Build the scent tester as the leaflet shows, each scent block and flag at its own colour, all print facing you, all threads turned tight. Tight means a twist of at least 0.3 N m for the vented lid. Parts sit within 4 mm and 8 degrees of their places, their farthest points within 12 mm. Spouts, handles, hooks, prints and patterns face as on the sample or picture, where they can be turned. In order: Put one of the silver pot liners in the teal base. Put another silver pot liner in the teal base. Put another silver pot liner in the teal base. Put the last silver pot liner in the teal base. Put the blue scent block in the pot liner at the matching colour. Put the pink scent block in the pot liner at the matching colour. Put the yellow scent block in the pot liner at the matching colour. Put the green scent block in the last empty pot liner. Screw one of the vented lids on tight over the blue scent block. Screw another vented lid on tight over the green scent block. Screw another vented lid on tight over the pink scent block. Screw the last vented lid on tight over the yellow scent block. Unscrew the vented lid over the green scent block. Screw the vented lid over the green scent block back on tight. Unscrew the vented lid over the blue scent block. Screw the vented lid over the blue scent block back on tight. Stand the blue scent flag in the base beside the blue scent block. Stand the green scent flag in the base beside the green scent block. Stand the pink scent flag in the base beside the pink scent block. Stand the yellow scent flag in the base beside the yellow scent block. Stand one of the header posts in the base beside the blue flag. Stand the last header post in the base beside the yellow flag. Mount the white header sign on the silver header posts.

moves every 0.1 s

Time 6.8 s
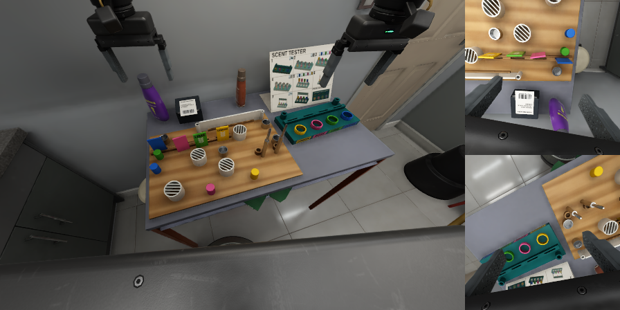C555 R572555344500600500400500492110e608482292 L444555351500600500400500492110e412482295

hold
B500500496
B500500486
B500500471
R502500499 L502500500 B500500456
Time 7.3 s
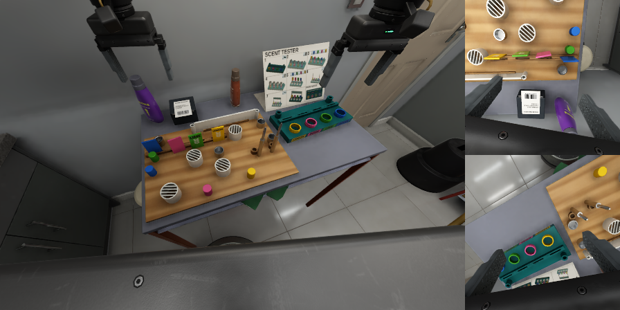C555 R572555344500600500400500492110e608481294 L444555351500600500400500492110e412482294

B500500444
L504499500 B500500434
R502500499 B500500428
B500500422
B500500422
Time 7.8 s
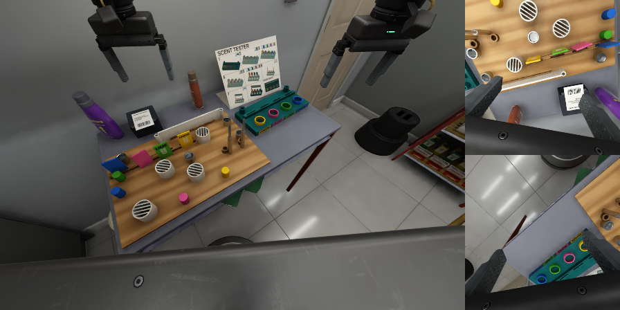C555 R573555344500600500400500492110e606482295 L444555351500600500400500492110e410482293

L500500500 B500500422
B500500428
B500500435
B500500445
L498500499 B500500456
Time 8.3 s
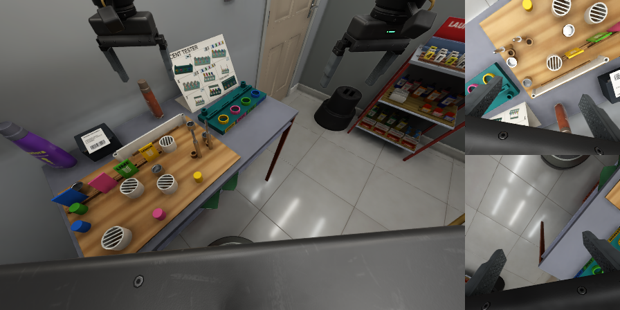C555 R572555344500600500400500492110e607482293 L444555351500600500400500492110e411482294

R498499500 L497500499 B500500471
B500500486
R497500501 L497500499 B506500496
B519500500
B531500501
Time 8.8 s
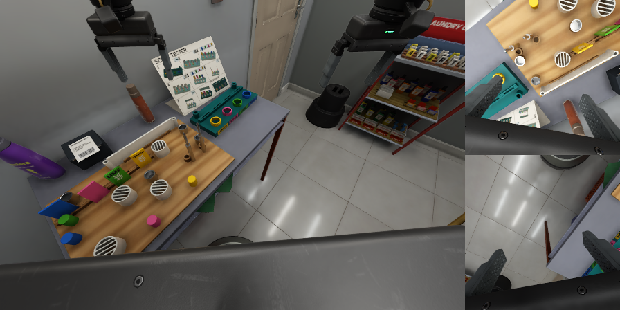C554 R572554344500600501400500492110e608482292 L444555351500600501400500492110e412482296

B534500501
B525500501
B511500502
B501500508
L500494487 B498500518
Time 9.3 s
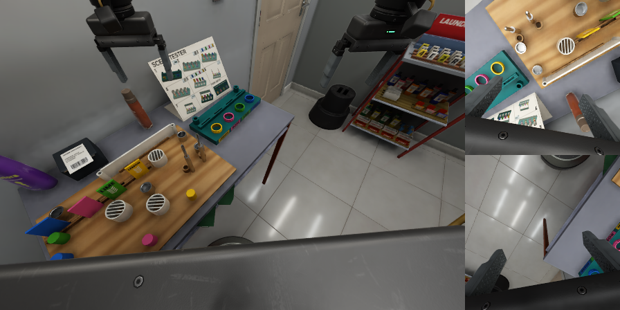C555 R572555343500600499400500493110e609481288 L444556350500600499400500492110e412482293

B499500529
R498499500 L498500499 B499500539
R497504509 L497506508 B500500548
R498504509 L498505508 B501500557
B501500564
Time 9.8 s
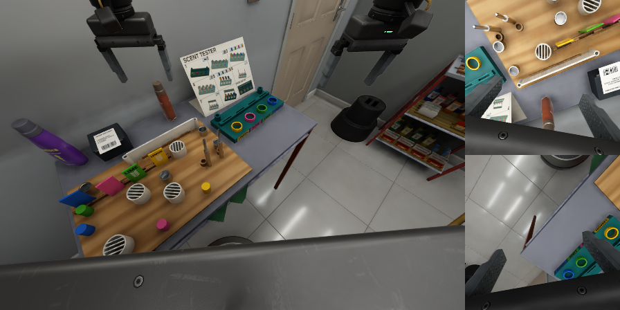C555 R572556344500600499400500492110e609481288 L443556351500600499400500492110e413482295

B500500571
R498497495 L498497494 B499500576
B500500581
B500500583
B500500584
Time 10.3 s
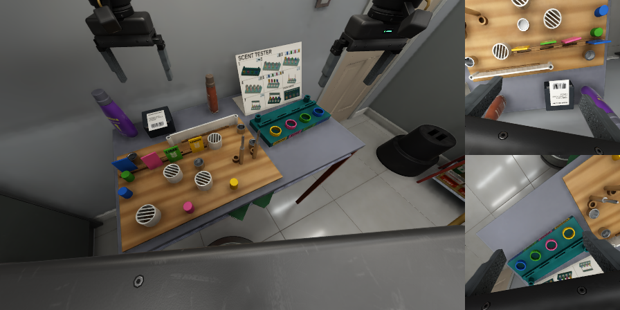C555 R572555344500600500400500492110e610481289 L443556351500600500400500492110e414482297

L500500500 B500500586
B500500585
B500500583
B500500579
B500500575
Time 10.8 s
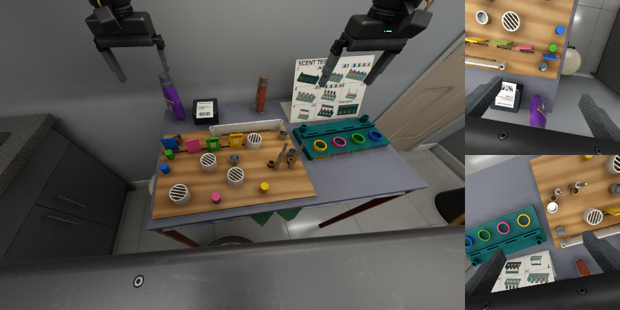C555 R572555344500600500400500492110e610481289 L443555351500600500400500492110e414482297

B500500568
B500500560
L501499499 B500500553
R501499499 B500500545
B500500535
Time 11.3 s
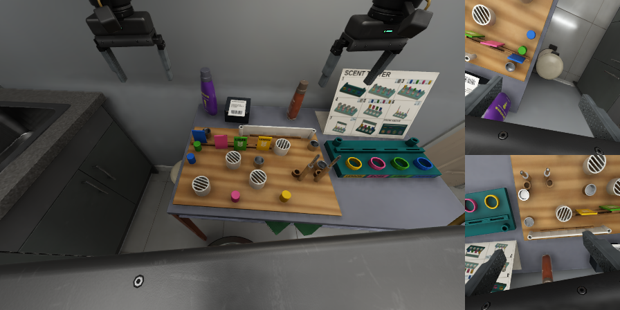C555 R572555344500600500400500492110e609481291 L443555351500600500400500492110e413482296

R502500499 B500500525
L502500500 B500500514
R502500499
L502499500
hold
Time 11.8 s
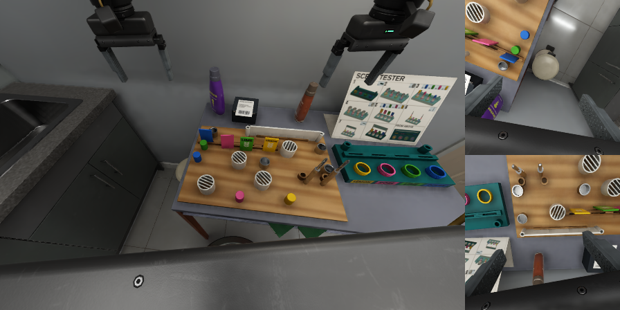C555 R572555344500600500400500492110e608481292 L444555351500600500400500492110e412482295

hold
hold
R502509497500497500500
R505521494500493500500
R510534490500489500500
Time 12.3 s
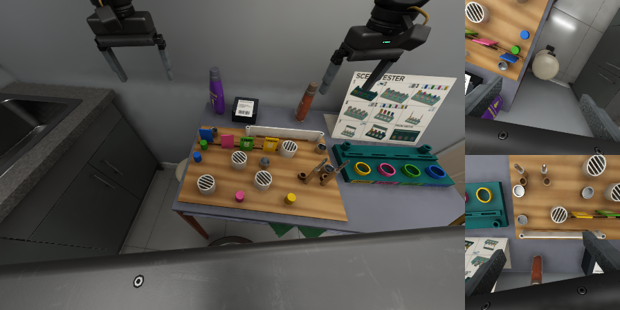C555 R574560343500600500401500486110e611483292 L444555351500600500400500492110e412482295

R512541488500487500500
R513545487500486500500
R512545487500486500500
R511544487500486500500
R511540488500486500500e519524505
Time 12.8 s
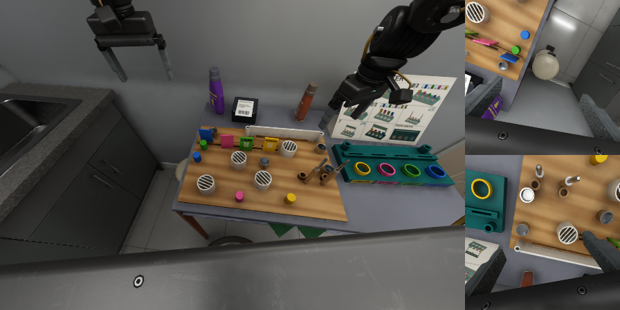C555 R580583336500600500407500462110e621494294 L444555351500600500400500492110e412482295

R509532490500489500500
R506522494500493500500
R503511497
R500503499500499500500
hold
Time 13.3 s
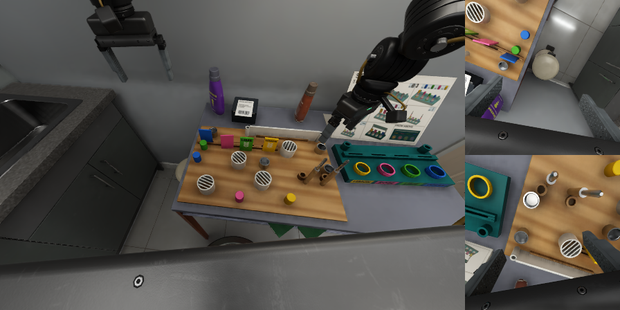C555 R582591334500600500411500454110e625500295 L444555351500600500400500492110e412482295

hold
hold
hold
R500500500
Re501498502 L500501500e497498502
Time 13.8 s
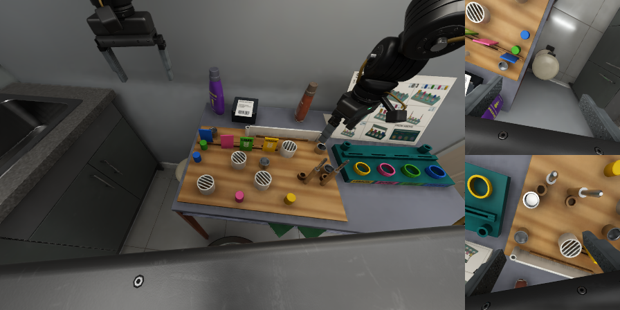C555 R582591334500600500411500454110e625500295 L444555351500600500400500492110e412482295

Re501496503 Le496496503
R500501500e501495504 Le494494504
Re501495505 Le494494504
Re501493506 Le493492505
Re501492507 Le493491506
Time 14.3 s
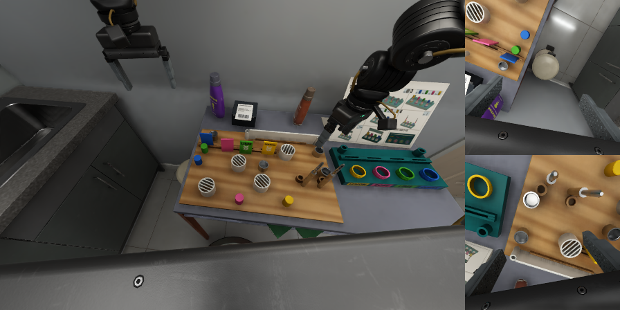C555 R582598334500600500411500454110e625504298 L444562351500600500400500492110e410486297

Re501491508 Le492490507
Re501491508 Le493490507
Re501491508 Le493490507
Re500491508 Le493490507
Re500491508 Le494490508
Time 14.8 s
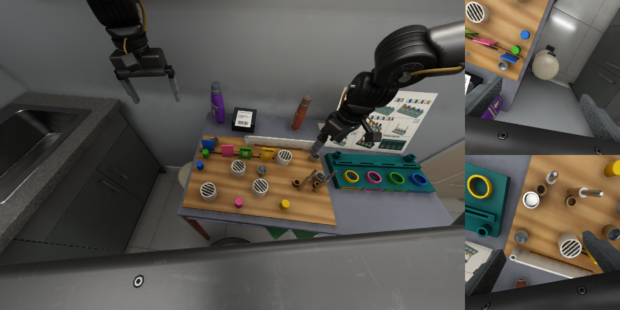C555 R582608334500600500411500454110e626510302 L444573351500600500400500492110e406492301

Re500491508 Le495490508
Re500491508 Le495490508
Re499491508 Le495490507
Re499491508 Le496490507
Re499492508 Le496490507
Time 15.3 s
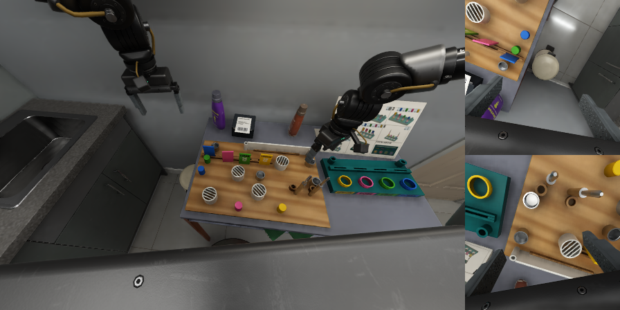C555 R582620334500600500411500454110e625516307 L444584351500600500400500492110e404497305

R500499500e499491508 Le496490507
Re499491508 Le497490507
Re499493506 Le498492506
Re499494505 L500499500e498493505
Re499495504 Le498495504
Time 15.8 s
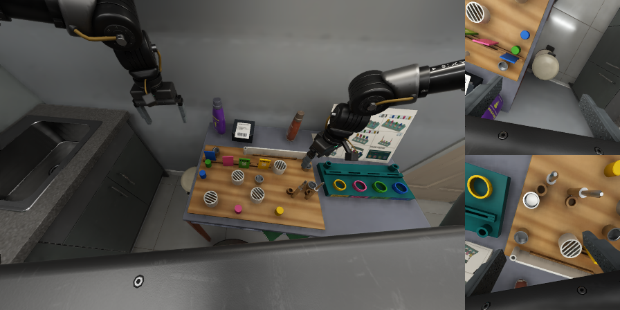C555 R582629334500600500411500454110e624522310 L444594351500600500400500492110e403503308

R500499500
Re500497501 Le500497501
L499499499
hold
hold
hold
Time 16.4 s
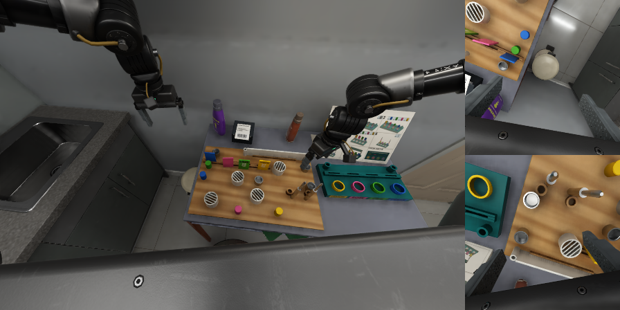C555 R582631334500600500411500454110e624523311 L444595351500600500400500492110e403503309

hold
R501498500
R504497501501501500500
R509496502501502499500
R514494503501502498500
R518492504502503497500e505492493
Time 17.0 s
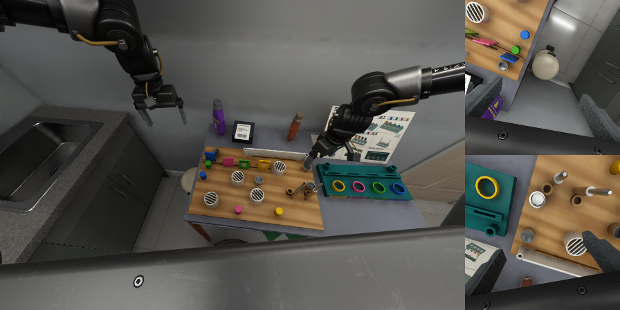C555 R586629335502600501410502456110e625522309 L444595351500600500400500492110e403503309

R521491504502504497500e507489490
R525490503502504497500e509488487
R529488503503505497500e510488484
R532485503503506496500e513487481
R535485501503507496500e512487480
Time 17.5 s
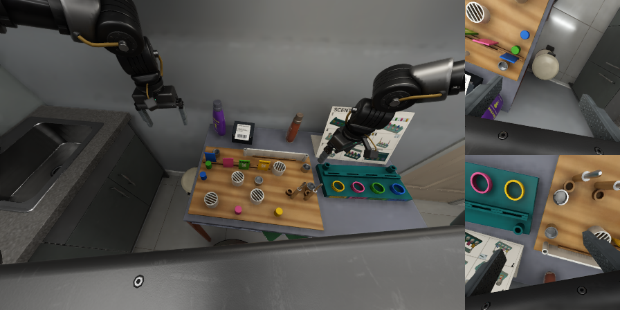C555 R600624337508600505407509465110e630517302 L444596351500600500400500492110e403504309

R537485500503507496500e514488477
R539484498503508496500e514488475
R540484495503508497500e515489472
R541484492503509497500e516491470
R541486490503510498500e516494469
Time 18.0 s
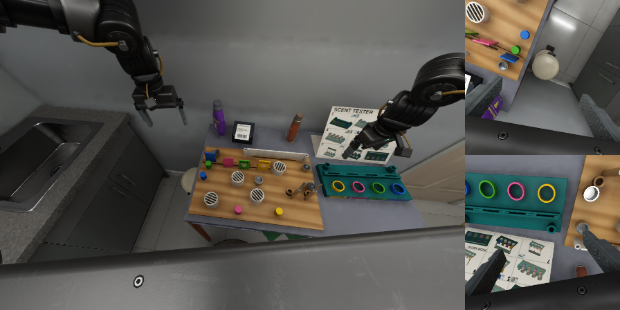C555 R620616334514599509403516479110e638512289 L444596351500600500400500492110e403504309

R540488487503510498500e516497468
R539491484502510499500e517500467
R536494482502510500500e517503466 L500500500
R533497480502510501500e517506466
R529501479501509502500e516510467
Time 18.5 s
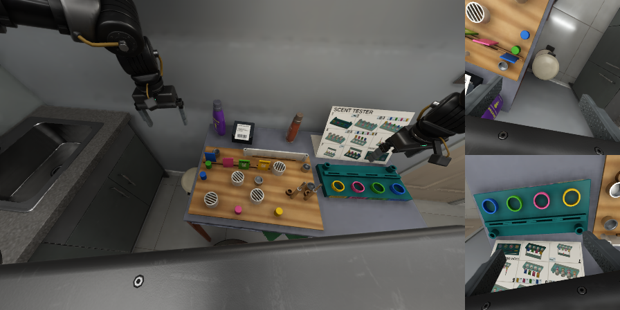C555 R639613326515598511401515497110e647513271 L444596351500600500400500492110e403504309

R525505479501509503500e515514469
R520509479500508505500e514518471
R515513480500507506500e514521472
R509517481500506506500e513525476
R503520483500505507500e511528480
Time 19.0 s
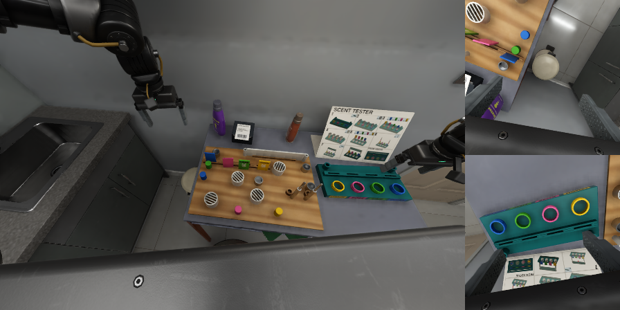C555 R647619316507599510401506510110e654522256 L444596351500600500400500492110e403504309

R497522487499504507500e510530484
R492524490499502508500e508534490
R488524494499501508500e506533495
R483524499499499509500e505533498
R479523502499497508500e504532502
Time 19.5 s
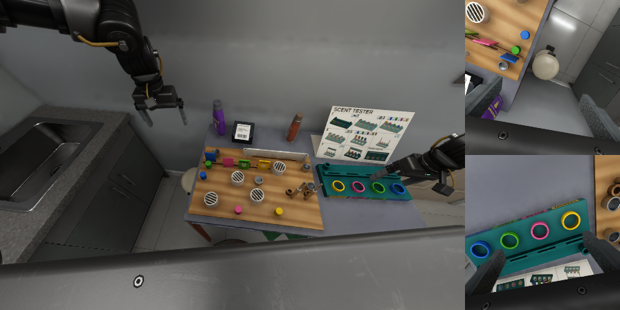C555 R641631312492599508401491512110e658538251 L444596351500600500400500492110e403504309

R476521505499496508500e502531508
R473519508499495507500e500528514
R471517511499493506500
R471514514499492505500
R472510516499492505500e496521522
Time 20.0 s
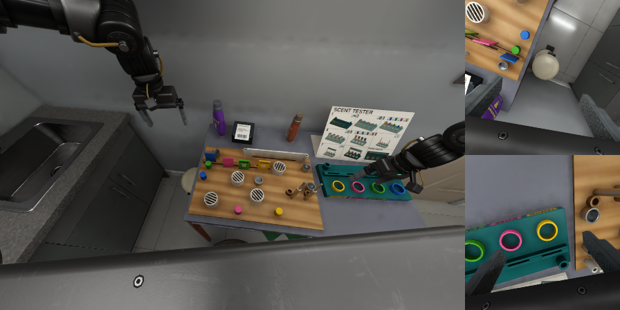C555 R628640318480598505402480501110e658553258 L444596351500600500400500492110e403504309

R473507517499491504500e495514525
R475503518500490502500e493509528
R476501518500489501500e492507529
R478498518500490500500e492501527
R482496518500490499500e491499528
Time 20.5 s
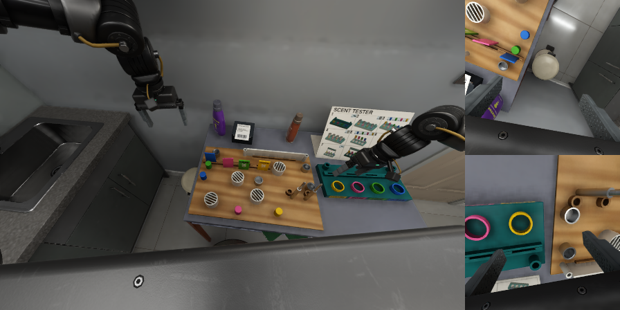C555 R616641327477597500404477484110e654557271 L444596351500600500400500492110e403504309

R485492518501490498500e491496527
R487491517501490497500e491492524
R490490517501491497500e491488525
R493488517501492496500e491487524
R496486515501493495500e491486519
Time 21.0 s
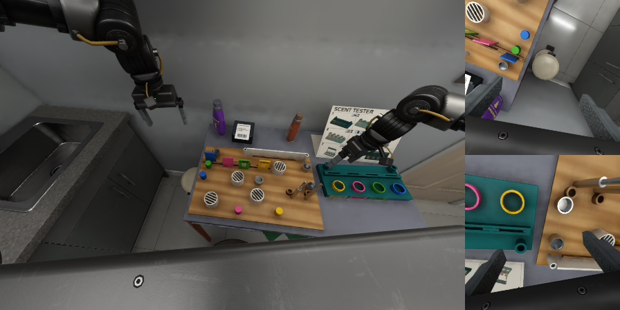C555 R610635336483598498407483468110e650552284 L444595351500600500400500492110e403503309

R498486514501493495500e491485517
R499486514501493495500e492484517
R501486512501494495500e491484514
R502486511501495495500e492485512
R503486510501496495500e493485510
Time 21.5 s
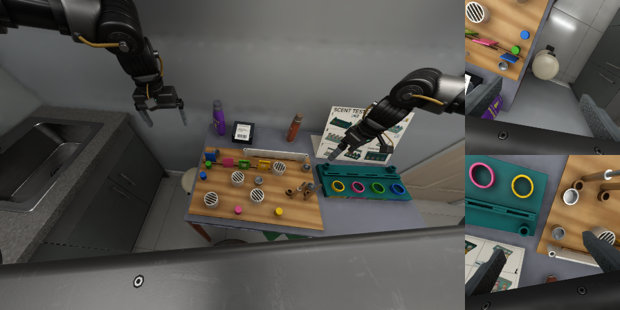C555 R611629342491600499410492458110e645545292 L444596351500600500400500492110e403504309

R504487509501497495500e493486509
R504488508501497495500e494488508
R504489506501497496500e495488505
R503491505500498497500e496489504
R503493504500499497500
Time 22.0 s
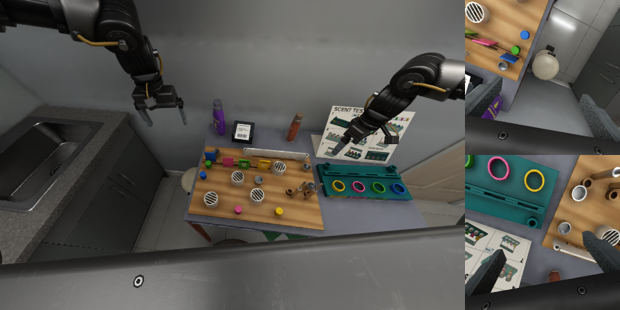C555 R613623346498600500411498454110e642538295 L444595351500600500400500492110e403504309

R502494503500499498500
R501497501
hold
hold
R494512501500500500460e497500505
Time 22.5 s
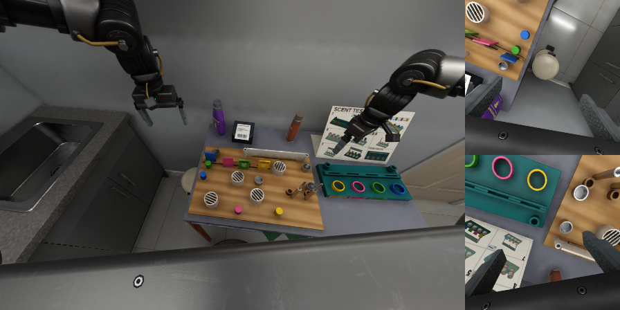C555 R613622346500600500412500453110e642537296 L444596351500600500400500492110e403504309

R488525502500500500460e493504511
R482539504500500499460
R478546505501500500460
R475551505501500500471
R475551504
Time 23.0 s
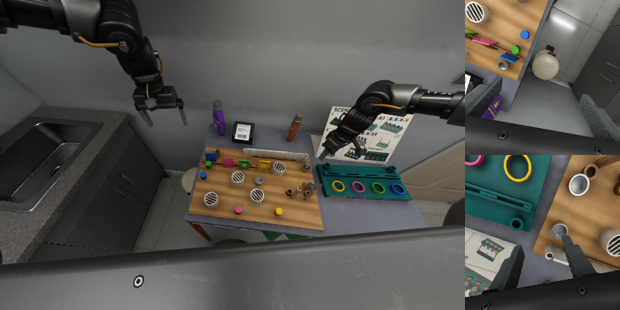C555 R603645348500600500412500453054e636545304 L444596351500600500400500492110e403504309

R475550504e479525523
R477547504
R482538503
R488526502
R494513501
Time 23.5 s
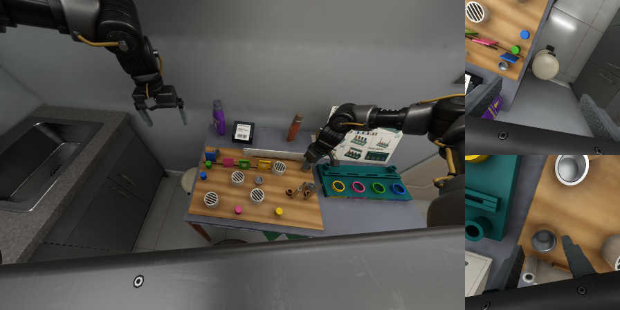C555 R594664350500600500412500453054e627557313 L444596351500600500400500492110e403504309

R498504500
hold
hold
hold
hold
R500506501 L496500497
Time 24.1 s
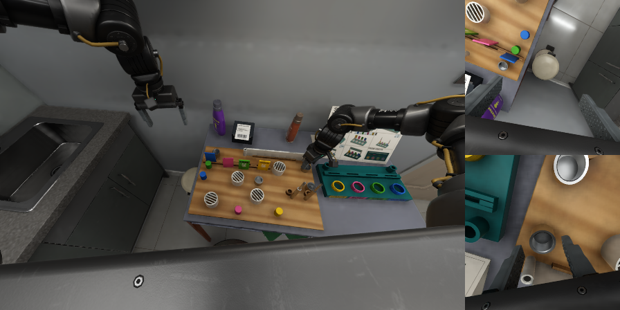C555 R593664350500600500412500453054e626558313 L444596351500600500400500492110e403504309

R500512500 L491500493e487505497
R500515500 L483500487e476508494
R499512500500500500460 L475500483500501500500
R499507500500500500460 L467499477
R499500499500500500460 L462499473500501500500
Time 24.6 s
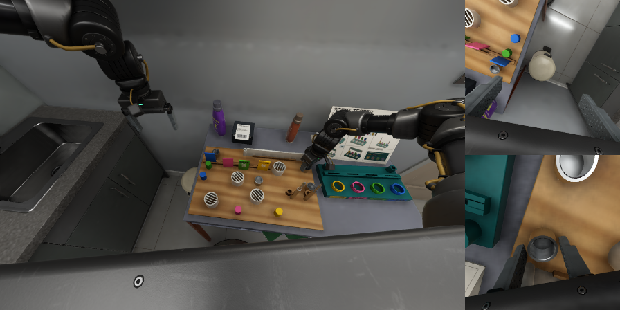C555 R593670350500600500412500453039e625561314 L434596344500600500400500493110e391506304

R500487499500500500461 L459499469500501500500
R501476499 L457500468
R506469498 L456500468500501500500e461502465
R514468495 L456500468e464502463
R528471491 L459500469499501500500
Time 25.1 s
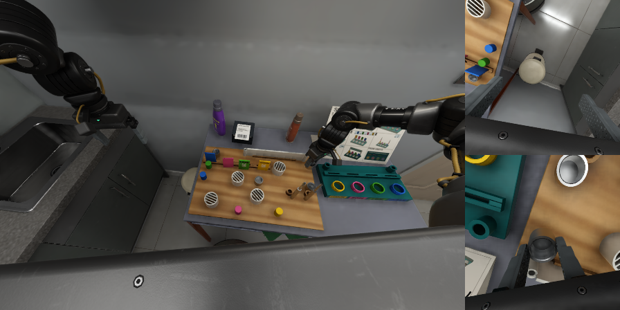C555 R596659349500600500412500453038e629555311 L413596328500600501400500495110e371507287

R541475487 L462500471499501500500
R551482484e530486467 L467500475
R556486483e530488465 L472499479500501501500
R556490482e527494464 L480499485
R556493483e524498465 L486500491
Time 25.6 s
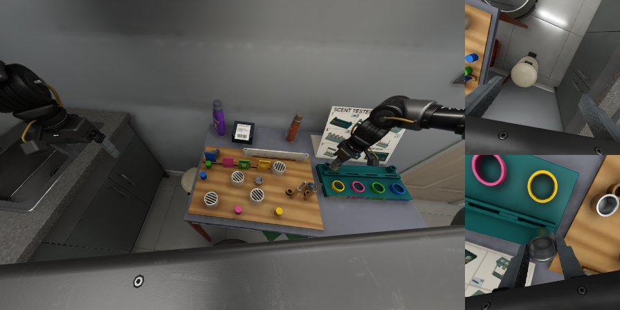C555 R620649342500600500412500453038e644549295 L396596317500600500400500497110e357511272

R556495483e520499467 L493500496
R557497483e517500469
R557498483e514504472
R557500483
R556501483
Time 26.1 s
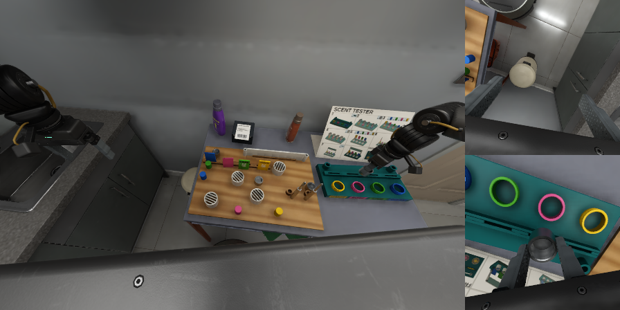C555 R649648333499600500412499453038e652550279 L395596315500600500400500497110e356512270

R556503482
R556505483
R555507484
R555512483
R550515485
